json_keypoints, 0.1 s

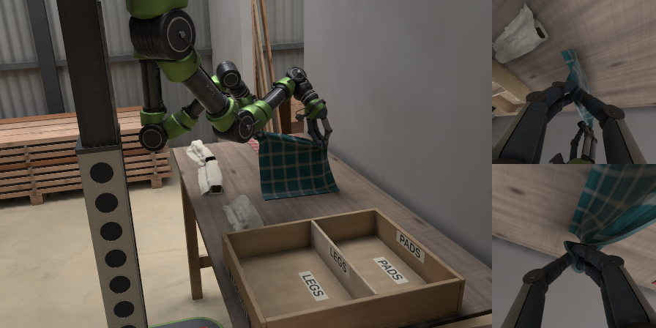R 624 42 191, 22 -10 -97, -37 91 -18, 0, tips 0 -6 146, 12 6 147, -12 6 148. L 409 127 218, 23 -34 -91, 55 82 -16, 0, tips 0 7 147, 12 -5 148, -12 -7 147. Base. Camera -13 -1371 685, 23 91 -35, 97 -26 -4
{"right": {"points": [597.1, 53.1, 307.3, 627.8, 32.6, 192.6, 620.4, 50.8, 189.1], "thumb": [0.0, -6.1, 146.0], "index": [11.5, 5.9, 146.8], "middle": [-11.5, 5.9, 147.5]}, "left": {"points": [381.5, 167.7, 327.4, 414.8, 135.2, 216.3, 403.8, 118.8, 219.6], "thumb": [0.0, 6.6, 146.6], "index": [11.5, -5.0, 147.7], "middle": [-11.5, -6.6, 147.4]}, "base": [0.0, 0.0, 0.000]}

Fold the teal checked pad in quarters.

{"right": {"points": [597.6, 41.9, 307.3, 628.4, 20.9, 192.8, 621.0, 39.2, 189.3], "thumb": [0.0, 8.7, 138.7], "index": [11.5, -5.0, 141.5], "middle": [-11.5, -7.4, 141.4]}, "left": {"points": [380.7, 156.4, 327.7, 413.9, 123.8, 216.7, 402.9, 107.5, 220.0], "thumb": [0.0, -8.2, 139.4], "index": [11.5, 7.1, 142.0], "middle": [-11.5, 4.3, 142.3]}, "base": [0.0, 6.8, 0.000]}
